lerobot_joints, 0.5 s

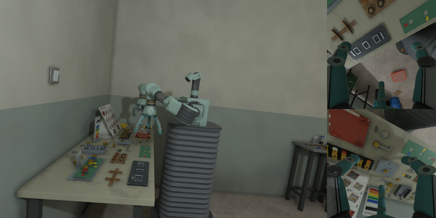R joints 100 34 -83 110 -120 123 131, 447 -133 238, 0 0 -100, 11 99 0, 104, tips 0 -64 147, 50 29 147, -50 29 147. L joints 91 73 -69 122 -131 139 -92, 366 372 234, 0 0 -100, 0 -100 0, 142, tips 0 82 147, 71 -41 147, -71 -41 147. Torso joints 342. Base. Camera 359 1463 488, -7 -99 -11, -99 5 11
{"right_j1.pos": 100.2, "right_j2.pos": 33.8, "right_j3.pos": -82.9, "right_j4.pos": 109.7, "right_j5.pos": -120.1, "right_j6.pos": 122.7, "right_j7.pos": 131.0, "right_grip.pos": 73, "right_thumb_x.pos": 0.0, "right_thumb_y.pos": -63.6, "right_thumb_z.pos": 146.8, "right_index_x.pos": 50.4, "right_index_y.pos": 29.4, "right_index_z.pos": 146.8, "right_middle_x.pos": -50.4, "right_middle_y.pos": 29.4, "right_middle_z.pos": 146.8, "left_j1.pos": 90.6, "left_j2.pos": 72.8, "left_j3.pos": -68.5, "left_j4.pos": 122.1, "left_j5.pos": -130.9, "left_j6.pos": 138.8, "left_j7.pos": -91.8, "left_grip.pos": 100, "left_thumb_x.pos": 0.0, "left_thumb_y.pos": 82.0, "left_thumb_z.pos": 146.6, "left_index_x.pos": 71.1, "left_index_y.pos": -41.1, "left_index_z.pos": 146.5, "left_middle_x.pos": -71.1, "left_middle_y.pos": -41.1, "left_middle_z.pos": 146.5, "t1.pos": 341.5, "forward.pos": 0.0, "left.pos": 0.0, "turn_left.pos": 0.0}

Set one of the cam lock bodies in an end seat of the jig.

{"right_j1.pos": 97.9, "right_j2.pos": 49.8, "right_j3.pos": -85.2, "right_j4.pos": 113.1, "right_j5.pos": -122.3, "right_j6.pos": 120.8, "right_j7.pos": 127.6, "right_grip.pos": 47, "right_thumb_x.pos": 0.0, "right_thumb_y.pos": -48.1, "right_thumb_z.pos": 146.8, "right_index_x.pos": 31.6, "right_index_y.pos": 18.1, "right_index_z.pos": 146.8, "right_middle_x.pos": -31.6, "right_middle_y.pos": 18.1, "right_middle_z.pos": 146.8, "left_j1.pos": 90.6, "left_j2.pos": 72.8, "left_j3.pos": -68.6, "left_j4.pos": 122.0, "left_j5.pos": -130.9, "left_j6.pos": 138.8, "left_j7.pos": -91.9, "left_grip.pos": 100, "left_thumb_x.pos": 0.0, "left_thumb_y.pos": 82.0, "left_thumb_z.pos": 146.6, "left_index_x.pos": 71.1, "left_index_y.pos": -41.1, "left_index_z.pos": 146.5, "left_middle_x.pos": -71.1, "left_middle_y.pos": -41.1, "left_middle_z.pos": 146.5, "t1.pos": 341.5, "forward.pos": 0.0, "left.pos": 0.1, "turn_left.pos": 0.0}
